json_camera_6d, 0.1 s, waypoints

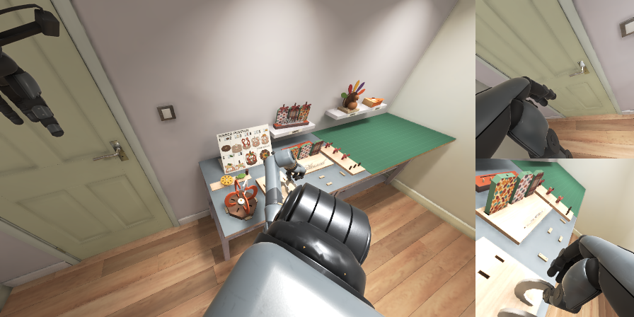R 302 108 874, 0 76 65, 92 -25 29, 18, tips 17 30 124, 25 64 125, 6 64 124, -13 40 66. L -390 -76 323, 0 76 65, 81 38 -44, 96, tips 17 13 122, 29 -106 123, 6 -107 125, -18 -107 121. Camera 814, 0 -76 -65
{"right": {"position": [0.302, 0.108, 0.874], "rotation": [-0.388, -0.595, 0.704, 0.922, -0.254, 0.293], "gripper": 0.018, "thumb": [0.017, 0.030, 0.124], "index": [0.025, 0.064, 0.125], "middle": [0.006, 0.064, 0.124], "ring": [-0.013, 0.040, 0.066]}, "left": {"position": [-0.390, -0.076, 0.323], "rotation": [0.586, -0.527, 0.615, 0.810, 0.381, -0.445], "gripper": 0.096, "thumb": [0.017, 0.013, 0.122], "index": [0.029, -0.106, 0.123], "middle": [0.006, -0.107, 0.125], "ring": [-0.018, -0.107, 0.121]}}

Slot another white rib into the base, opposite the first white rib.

{"right": {"position": [0.302, 0.119, 0.883], "rotation": [-0.378, -0.597, 0.707, 0.926, -0.249, 0.284], "gripper": 0.006, "thumb": [0.017, 0.036, 0.124], "index": [0.025, 0.057, 0.125], "middle": [0.006, 0.057, 0.124], "ring": [-0.013, 0.040, 0.066]}, "left": {"position": [-0.390, -0.075, 0.323], "rotation": [0.591, -0.525, 0.613, 0.807, 0.384, -0.449], "gripper": 0.096, "thumb": [0.017, 0.013, 0.122], "index": [0.029, -0.106, 0.123], "middle": [0.006, -0.107, 0.125], "ring": [-0.018, -0.107, 0.121]}}
